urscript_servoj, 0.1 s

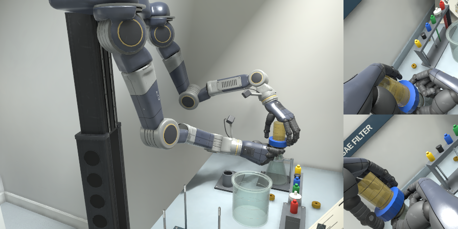R joints -43 21 -18 42 90 60 21, 537 101 143, 82 55 -18, 56 -83 0, 21, tips 14 22 124, 15 71 125, 6 45 63, -10 43 56, -22 41 51. L joints 25 29 -40 82 37 -71 -30, 539 103 183, 0 0 -100, -71 70 0, 80, tips 16 1 125, 21 -94 126, 4 -95 126, -12 -95 122, -27 -95 107. Torso joints 751. Base. Camera 337 -881 555, -19 94 -28, 98 19 -4
servoj([-0.7560, 0.3730, -0.3072, 0.7367, 1.5776, 1.0434, 0.3618]) # right
rq_move(200) # right
set_thumb([0.014, 0.022, 0.124]) # right
set_index([0.015, 0.071, 0.125]) # right
set_middle([0.006, 0.045, 0.063]) # right
set_ring([-0.010, 0.043, 0.056]) # right
set_little([-0.022, 0.041, 0.051]) # right
servoj([0.4403, 0.5017, -0.7008, 1.4271, 0.6401, -1.2436, -0.5176]) # left
rq_move(42) # left
set_thumb([0.016, 0.001, 0.125]) # left
set_index([0.021, -0.094, 0.126]) # left
set_middle([0.004, -0.095, 0.126]) # left
set_ring([-0.012, -0.095, 0.122]) # left
set_little([-0.027, -0.095, 0.107]) # left
set_torso([0.751])
set_base([0.000, 0.000, 0.0000])

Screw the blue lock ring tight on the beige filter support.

servoj([-0.7550, 0.3764, -0.3066, 0.7315, 1.5773, 1.0425, 0.3638]) # right
rq_move(241) # right
set_thumb([0.015, 0.038, 0.121]) # right
set_index([0.017, 0.058, 0.122]) # right
set_little([-0.022, 0.042, 0.051]) # right
servoj([0.3433, 0.4101, -0.6816, 1.5356, 0.2348, -1.2111, 0.0449]) # left
rq_move(41) # left
set_little([-0.028, -0.096, 0.107]) # left
set_base([0.000, 0.000, 0.0002])
